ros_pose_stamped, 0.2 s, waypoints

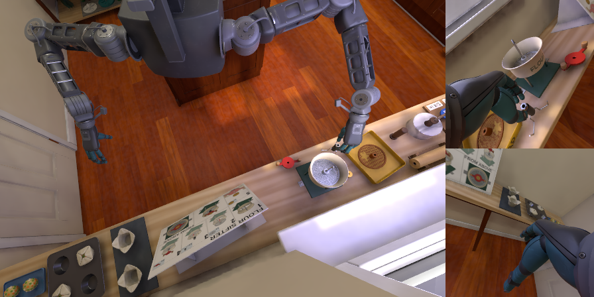R 370 -366 142, 0 0 -100, 100 0 0, 96, tips 15 -12 123, 21 106 124, 4 106 125, -13 107 122. L 315 660 82, -1 0 -100, -100 5 1, 25, tips 15 -27 125, 24 -67 125, 6 -67 125, -10 -41 65. Base. Camera 665 244 943, -35 -10 -93, -4 99 -9
right_pose: {position: {x: 0.3702, y: -0.3662, z: 0.1416}, orientation: {x: 0.707, y: 0.707, z: 0.000, w: 0.000}}
right_gripper: {position: 0.0960}
right_thumb: {thumb_x: 0.0149, thumb_y: -0.0120, thumb_z: 0.1231}
right_index: {index_x: 0.0211, index_y: 0.1057, index_z: 0.1242}
right_middle: {middle_x: 0.0040, middle_y: 0.1063, middle_z: 0.1253}
right_ring: {ring_x: -0.0125, ring_y: 0.1067, ring_z: 0.1216}
left_pose: {position: {x: 0.3148, y: 0.6601, z: 0.0824}, orientation: {x: 0.689, y: -0.725, z: -0.001, w: 0.004}}
left_gripper: {position: 0.0248}
left_thumb: {thumb_x: 0.0148, thumb_y: -0.0271, thumb_z: 0.1246}
left_index: {index_x: 0.0238, index_y: -0.0668, index_z: 0.1253}
left_middle: {middle_x: 0.0064, middle_y: -0.0670, middle_z: 0.1251}
left_ring: {ring_x: -0.0099, ring_y: -0.0408, ring_z: 0.0655}
base: {forward: 0.0000, left: 0.0000, turn_left: 0.000}

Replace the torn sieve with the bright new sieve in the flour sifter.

right_pose: {position: {x: 0.3706, y: -0.3665, z: 0.1420}, orientation: {x: 0.707, y: 0.707, z: 0.001, w: 0.000}}
left_pose: {position: {x: 0.3153, y: 0.6592, z: 0.0564}, orientation: {x: 0.694, y: -0.720, z: 0.001, w: 0.003}}
left_gripper: {position: 0.0118}
left_thumb: {thumb_x: 0.0147, thumb_y: -0.0334, thumb_z: 0.1246}
left_index: {index_x: 0.0238, index_y: -0.0594, index_z: 0.1253}
left_middle: {middle_x: 0.0064, middle_y: -0.0601, middle_z: 0.1251}
left_ring: {ring_x: -0.0099, ring_y: -0.0404, ring_z: 0.0647}
base: {forward: 0.0000, left: 0.0000, turn_left: -0.001}
